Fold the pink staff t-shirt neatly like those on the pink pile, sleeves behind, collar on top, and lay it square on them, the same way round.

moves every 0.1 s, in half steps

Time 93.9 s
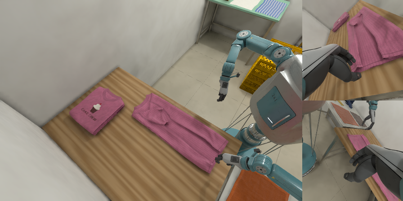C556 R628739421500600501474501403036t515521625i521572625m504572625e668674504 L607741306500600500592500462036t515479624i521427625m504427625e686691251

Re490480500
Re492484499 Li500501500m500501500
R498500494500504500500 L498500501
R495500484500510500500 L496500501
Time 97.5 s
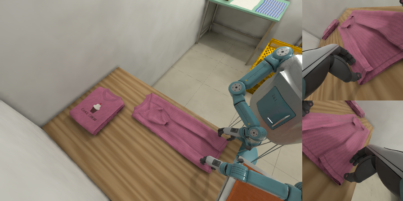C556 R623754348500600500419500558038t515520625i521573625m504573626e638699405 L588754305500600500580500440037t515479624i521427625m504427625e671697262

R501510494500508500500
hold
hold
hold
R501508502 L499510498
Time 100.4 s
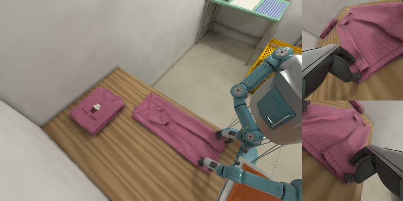C556 R623762348500600500421500561038t515520624i521573625m504573625e642702403 L587762304500600500579500439038t515480624i521427626m504426625e670700265

R500504500
L500508500
Rt500501501i500498500m500499500 Lt500498500i500501500m500502500
R497506500t500502501 Lt500494499i500504499m500501500
Rt500509499i500494499m500496499 L500506500t501488498i499509498m500503499
R497504502t501517497i500490498m500494499 L498506501t501483496i499512497m500505498
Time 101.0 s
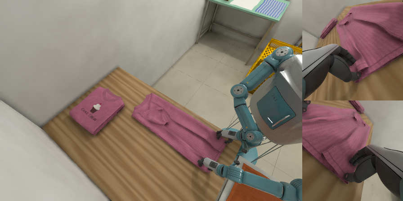C556 R623762347500600500421500561034t515522624i521571625m504571625e642702403 L586762304500600500579500439030t515475624i521431625m504428625e670700265

Rt501517496i500490498m500494499 L498508501m500505499
R497504502t501513497i500492498m500494499 Lt501491498i500507499m500504500
Rt501508498i500494499m500495499 L500504500t501494499i500505499m500504500
R498504501i500495499m500495499 L500506500i500505499
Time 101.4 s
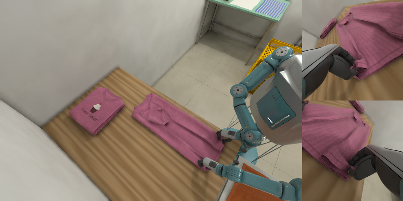C556 R622763348500600500421500561009t516539621i521560623m504565624e642702404 L586762305500600500579500439010t516461621i520440623m504434624e670700265

Rt500504499i500495499m500495499 L498506501t500496499i500506499m500504500
R498504501t500504499m500496500 L498506501t500496499
R497504500t500505499i500496499m500496500 L500508500t500496499i500505499m500503500
R496504501i500496500 L500508500t500495499i500505499m500503500
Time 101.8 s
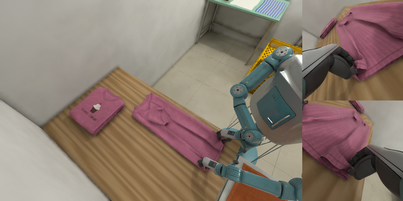C556 R622763348500600501421499561005t516540621i521558623m504561624e641702404 L585763305500600500579500439005t516460621i520443623m504438624e669700266

Rt500506499i500495500m500497500 Li500505499
R497506502i499495499m500496500 L500508500t500494499i500506499m500503500
Rt500507498i499494498 L500508500t500493498
R497506502t500508497m500496499 L500508500i500507499m500503500
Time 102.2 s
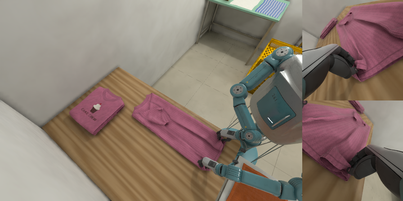C556 R622763348500600500421500561003t516540622i520556623m504558624e641702404 L585762305500600500580500439002t516460622i521444624m504441624e669700266

R497504502t501509497i500494498m500496499 L498510501t500492497i500507498m500503499
R497506502 Lt500491497
R497506502i500494498 L500508500i500507497m500502499
Ri500493498m501496499
hold
Rt500510497 Lt500490497
L501508502i499507498
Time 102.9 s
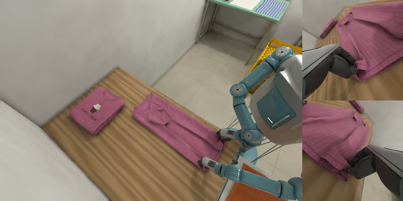C556 R621763349500600500421500561002t517540622i521555624m505557624e641702404 L585762305500600500580500439001t517460622i521445624m504443623e669700266

hold
R497504502t500511496 Lm500502500
Ri499493497m500496498 L500508500i499508497
Lt501489496m500502500
Lm500502499
Rm500496499 L500508500
Lt501489496
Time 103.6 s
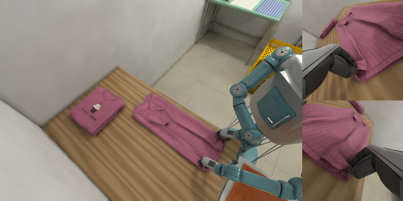C556 R621763349500600500421500561001t516540622i520555624m504557624e641702405 L585762306500600500579500439001t516460622i520445624m504444623e669700266

R498500501 L500502500
R497488502 L498490501
R497478502 L498480501
R497472502 L498474501i500509497
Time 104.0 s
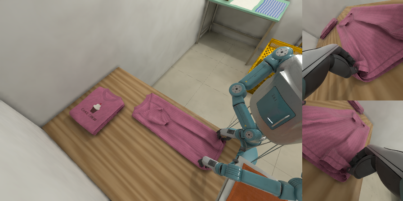C556 R621759349500600500421500561001t516540622i520555624m504556625e640702405 L585760306500600500579500439001t516460622i520444624m504444623e668700266

R498470501 L498472501
R497472502 L496472501m500502500
R496472501e485484504 L496472501t501489496
R497472502e481474502 L497472502
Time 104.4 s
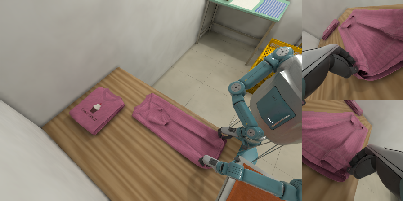C556 R620753350500600500421500561001t516540622i520556624m504556625e638699406 L584754306500600500579500439001t516460623i521445625m504444624e668698264

R498478501e483476501 L498478501t501488496i499509497m500503499
R498490501
R500498500 L500498500i500510496
Lt501487495
hold
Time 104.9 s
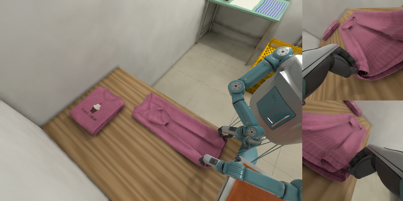C556 R620751350500600500421500561001t516540622i520556624m504556625e635696406 L584751306500600500579500439000t517460623i522445625m504445624e668697264

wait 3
Ri500492497
hold
R500498500m500496498 L500498500
R497490502e492488503 L497490502
R495482507e484478505 L495480504
R492472509e478468507 L492472506
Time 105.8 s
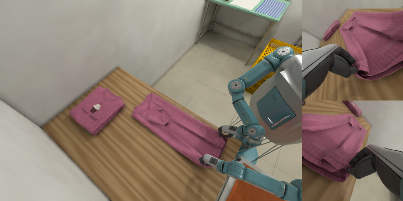C556 R619749350500600500421500561001t516540622i520556624m504556624e634694406 L583749307500600500579500439000t517460623i522445625m504445624e667696264

R490464510e475460510 L488466507
R487458513e471454512 L485458510
R484456515e473454514 L484454512
R481454518e475456517 L481454515
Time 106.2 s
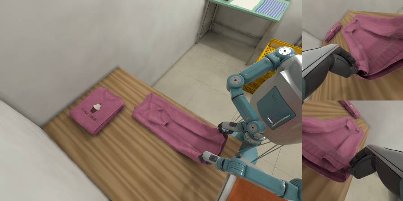C556 R617741353500600500421500561001t516540622i520556624m504556624e628685409 L580741309500600500579500439000t517460623i522445625m504445624e664693264

R478454517e476456518 L480456516
R476458518e479460522 L478458517
R476460518e482464522 L478460517
R479464519e486470521 L478464517
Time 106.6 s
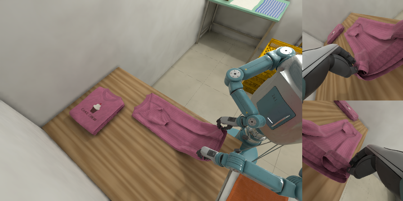C556 R612732357500600500421500561001t516540622i520556624m504556624e624677413 L576732312500600500579500439000t517460623i522445625m504445624e659690267

R482472516e489476519 L483472514
R484480512 L487478513
R491486507 L491488507
L495494504
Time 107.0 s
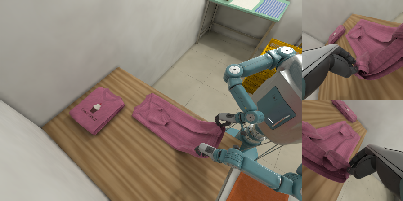C556 R609727360500600500421500561001t516540622i520556624m504556624e622673416 L573727315500600500579500439000t517460623i522445625m504445624e655688269

R498498501
hold
hold
hold
B501499500
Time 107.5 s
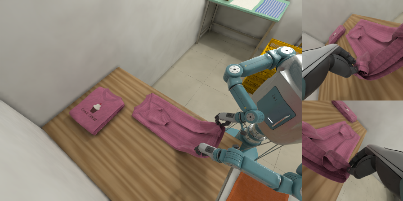C556 R609727360500600500421500561001t516540622i520556624m504556624e622673416 L573727315500600500579500439000t517460623i522445625m504445624e655688270

B504496500
B510490500
B517483500
B524477500
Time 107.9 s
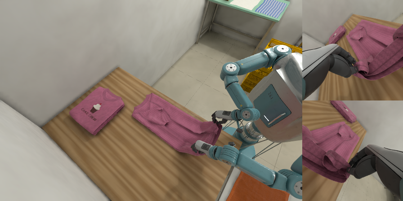C556 R603727365500600501421500561001t516540622i520556624m504556624e618673420 L567727320500600500579500439000t517460623i522445625m504445624e650688273

R497502502497500500500 B530472500
B535467500
R498500501 B539462500
B542459500
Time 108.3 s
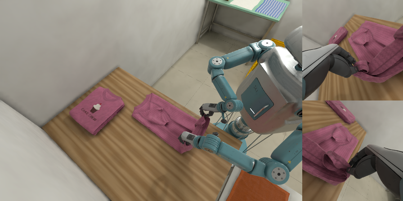C556 R585727378500600499421500561001t516540622i520556624m504556624e601673433 L549727333500600500579500439000t517460623i522445625m504445624e634688286

B545457500
B547455500
B548453500
R500500500 B548453500
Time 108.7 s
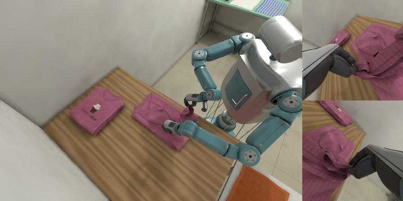C556 R562727396500600499421500561001t516540622i520555624m504556624e578673451 L526727351500600500579500439000t517460623i522445625m504445624e611688304

B548454500
B546455500
B544458500
B540461500
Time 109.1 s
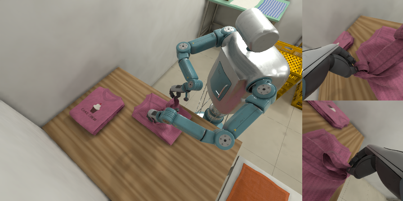C556 R539727414500600499421500561001t516540622i520555624m504556624e555673468 L503727369500600500579500439000t517460623i522445625m504445624e588688321

B536465500
B532469500
B526475500
B520480500
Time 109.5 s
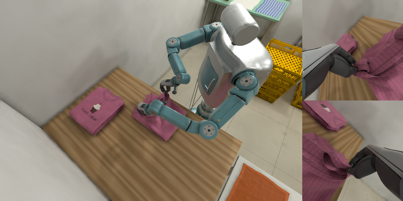C556 R524727425500600499421501561001t516540622i520555624m504556624e539673481 L488727380500600500579500439000t517460623i522445625m504445624e572688334

B514486500
B508493500
hold
hold
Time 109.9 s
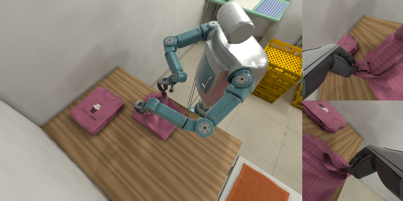C556 R521727427500600499421500561001t516540622i520555624m504556624e534673484 L485727382500600500579500439000t517460623i522445625m504445624e567688337

hold
hold
L498500501
hold
hold
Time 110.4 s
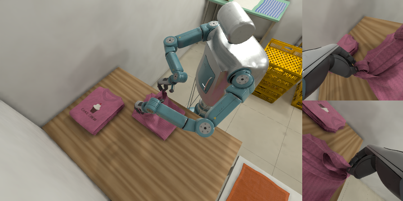C556 R522727427500600499421500561001t516540622i520555624m504556624e535673484 L485727382500600500579500439000t517460623i522445625m504445624e568688337

hold
R497506502499500498500 L497506502499500498500
R494512505496500495500e496494508 L495512504496500495500
R491520507495500494500e494486515 L492520506494500492500
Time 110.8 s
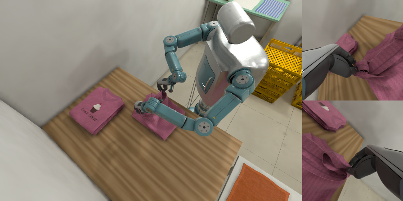C556 R521728428502600498421503561001t516540622i520555624m504556624e534673485 L485729383502600498579497439000t517460623i522445625m504445624e567688338

R488526507493500491500e494484518 L489526509493500491500
R486534511491500489500e493490521 L489532511491500489500
R484538512492500486500e495502526 L487536513490500487500
R483540511490500485500e498514527 L487540513490500487500
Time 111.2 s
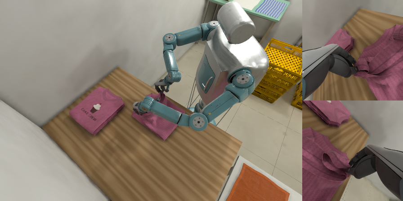C556 R518736430511599492422513561001t516540622i520555624m504556624e533671489 L482736385511599492579486440000t517460623i522445625m504445624e562688345

R485540510489500486500 L487538510490500487500
R489540509489500486500 L489540509487500487500
R489542509489500486500 L490542510487500487500
R489542509489500486500 L490542510489500486500
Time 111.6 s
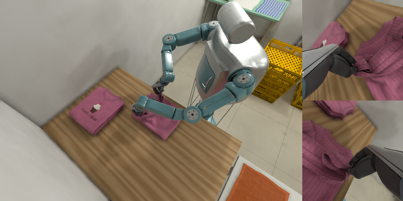C556 R516744432521596484424526559001t516540622i520555624m504556624e534676494 L481744387521596484577474441000t517460623i522445625m504445624e556687355

R489542506490500487500 L491540507490500487500
R491538505490500487500 L492538506490500487500
R494532505490500490500 L494534505491500489500
R495526504492500493500 L494526505494500492500
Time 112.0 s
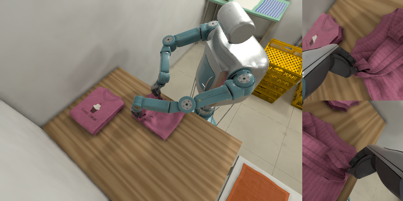C556 R514752432529593477426537557001t516540622i520555624m504556624e535681498 L479752388530593478574463443000t517460623i522445625m504445624e550684369

R497518502496500495500 L497516502495500497500
R498510501 L498508501
L500504500
hold
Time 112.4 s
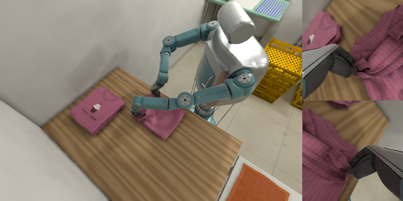C556 R514754432531592476427539556001t516540622i520555624m504556624e535682499 L479754388530592476573462444000t517460623i522445625m504445624e549683375

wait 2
Ri500493498 Lt500488495
Rt500504499i500499500m500502500 Lt500495498i499503498m500497500
Rt499490501i500510501m500511501 Lt499510500i499490500m500488501
Rt499481502i500518501m500517501 Lt499520502i499482501m500483502
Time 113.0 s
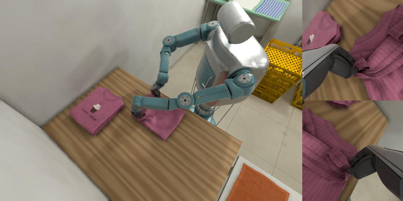C556 R514754433531592477427539556011t516536623i521561625m504562625e535682499 L479754388530592476573462444011t516464623i521440624m504437625e549683375

Rt499480502i500517501 Lt499521502i500482501m500485501
Rm500509500 Lt499513501i500490500
hold
Lt500501500i500499500
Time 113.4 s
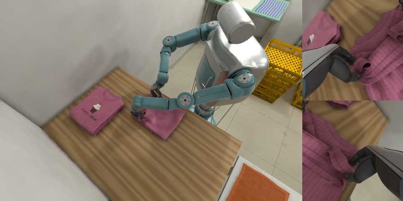C556 R514754433531592477427539556040t515519624i521574626m504575625e535682499 L479754388530592476573462444040t515481624i521426625m504425625e549683375

hold
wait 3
R498494501 L497494500
R497486502502500503500 L496488501502500503500
R495478504505500506500 L495478504505500506500
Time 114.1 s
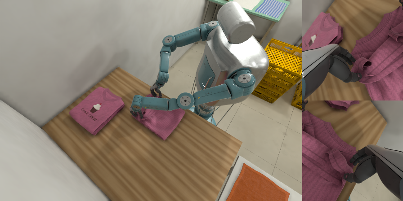C556 R513752433529593478426537557041t515519624i521574626m504575625e535681499 L478752388529593477574463444040t515481624i521425625m504425625e549683374

R494474502506500508500 L497474502506500508500
R497470502507500509500 L497472502507500509500
R498470501509500511500t500498500i500502500m500502500 L498472501510500510500t500503500i500498500m500498500
R502472499511500514500t500497500i500503500 L502472499513500513500
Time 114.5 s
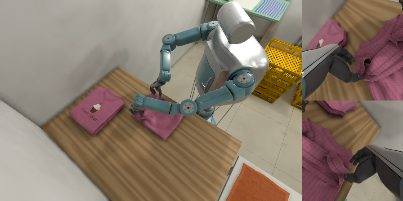C556 R513746434522596483424528559043t515518624i521575626m504576625e534678498 L478746389522596483576472442043t515482624i521424625m504424625e552685364

R506476495514500517500t500498500i500502500 L506474495514500517500i500498500m500498500
R510478490516500520500t500496500i500503500m500503500 L512478493516500520500t500503500i500496500m500496500
R511480489516500520500t500498500m500502500 L515480490516500520500i500498500m500498500
R513484487514500517500t500496500i500504500m500504500 L517484489514500517500t500504500i500496500m500496500
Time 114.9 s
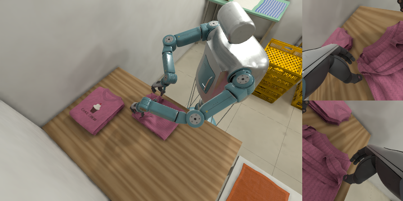C556 R514741432508599494421510561049t515515624i521579626m504579625e534675491 L480741388508599494579490439049t515485624i521421625m504421625e559690351

R513488487512500516500t500498500i500502500m500502500 L517488489512500516500t500502500i500498500m500498500
R511492491510500513500t500497500i500503500m500503500 L515494490510500513500t500503500i500497500m500497500
R508496494506500508500 L512496493506500508500
R505498496502500503500
